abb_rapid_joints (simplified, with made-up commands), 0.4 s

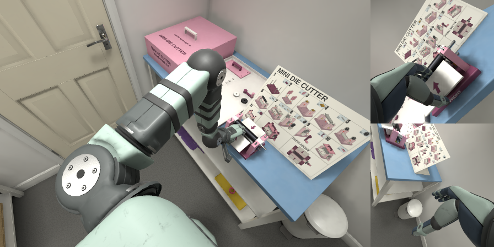R joints 139 105 58 119 71 1 -94, 389 -412 240, 2 -1 -100, 94 34 1, 81, tips 13 -10 103, 18 89 104, 4 90 105, -10 90 102. L joints 104 5 3 105 -19 55 -29, 538 148 74, 34 -6 -94, -92 21 -34, 59, tips 14 -1 105, 17 -73 106, 4 -74 106, -11 -73 102. Torso joints 840. Base. Head 43 55. Camera 106 47 742, 41 39 -82, 69 -73 0
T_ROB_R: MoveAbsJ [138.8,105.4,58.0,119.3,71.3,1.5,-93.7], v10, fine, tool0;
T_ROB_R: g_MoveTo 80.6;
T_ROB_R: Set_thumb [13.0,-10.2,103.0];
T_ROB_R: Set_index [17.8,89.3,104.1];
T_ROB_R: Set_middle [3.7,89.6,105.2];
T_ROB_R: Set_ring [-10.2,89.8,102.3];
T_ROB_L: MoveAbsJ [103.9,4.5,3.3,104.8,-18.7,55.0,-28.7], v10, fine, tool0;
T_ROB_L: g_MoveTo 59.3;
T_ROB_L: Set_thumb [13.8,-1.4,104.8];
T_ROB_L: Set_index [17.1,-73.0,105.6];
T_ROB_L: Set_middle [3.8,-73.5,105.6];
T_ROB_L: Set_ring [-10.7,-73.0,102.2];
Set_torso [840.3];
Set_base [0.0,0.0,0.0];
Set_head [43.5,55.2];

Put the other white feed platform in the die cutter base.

T_ROB_R: MoveAbsJ [138.8,105.3,58.0,119.3,71.3,1.5,-93.7], v10, fine, tool0;
T_ROB_R: Set_thumb [13.0,-10.3,102.9];
T_ROB_R: Set_index [17.8,88.7,104.1];
T_ROB_R: Set_middle [3.8,90.1,104.5];
T_ROB_R: Set_ring [-10.1,89.7,102.3];
T_ROB_L: MoveAbsJ [102.3,4.4,3.3,102.9,-18.7,54.6,-28.5], v30, fine, tool0;
T_ROB_L: g_MoveTo 44.4;
T_ROB_L: Set_thumb [13.8,-14.2,104.9];
T_ROB_L: Set_index [16.8,-65.9,105.7];
T_ROB_L: Set_middle [4.0,-70.7,105.5];
T_ROB_L: Set_ring [-10.8,-70.5,102.1];
Set_base [0.1,0.0,0.0];
Set_head [43.4,55.2];
